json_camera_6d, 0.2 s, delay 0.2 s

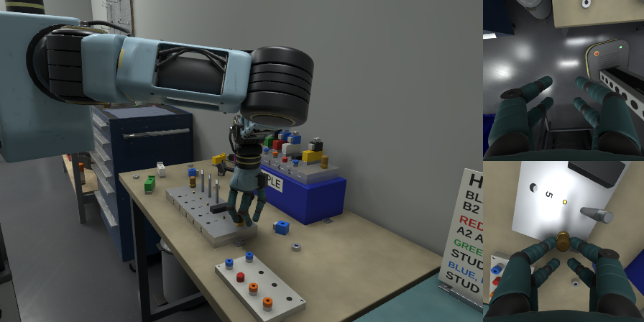R 12 138 820, -3 95 30, 58 -23 78, 16, tips 19 -16 132, 19 16 131, -19 14 131, -19 -14 131. L -556 -104 1143, -3 95 30, 46 28 -84, 32, tips 19 24 131, 19 -24 131, -19 -24 131, -19 24 131. Base. Camera 1288, 2 -95 -30
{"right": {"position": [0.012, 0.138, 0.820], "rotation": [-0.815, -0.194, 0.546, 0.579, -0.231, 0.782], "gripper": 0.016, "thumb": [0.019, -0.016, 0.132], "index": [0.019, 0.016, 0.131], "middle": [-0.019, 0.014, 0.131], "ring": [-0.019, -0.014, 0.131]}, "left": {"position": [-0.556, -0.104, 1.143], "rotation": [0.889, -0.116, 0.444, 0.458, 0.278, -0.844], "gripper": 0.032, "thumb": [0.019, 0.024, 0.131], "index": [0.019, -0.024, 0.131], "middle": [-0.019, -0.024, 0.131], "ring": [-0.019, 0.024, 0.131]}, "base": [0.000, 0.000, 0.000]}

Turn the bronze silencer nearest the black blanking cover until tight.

{"right": {"position": [-0.003, 0.140, 0.812], "rotation": [-0.015, -0.300, 0.954, 1.000, 0.021, 0.022], "gripper": 0.000, "thumb": [0.019, -0.005, 0.127], "index": [0.019, 0.001, 0.125], "middle": [-0.019, 0.001, 0.125], "ring": [-0.019, -0.001, 0.125]}, "left": {"position": [-0.556, -0.104, 1.143], "rotation": [0.889, -0.116, 0.444, 0.458, 0.278, -0.844], "gripper": 0.032, "thumb": [0.019, 0.024, 0.131], "index": [0.019, -0.023, 0.131], "middle": [-0.019, -0.024, 0.131], "ring": [-0.019, 0.024, 0.131]}, "base": [0.000, 0.000, 0.000]}
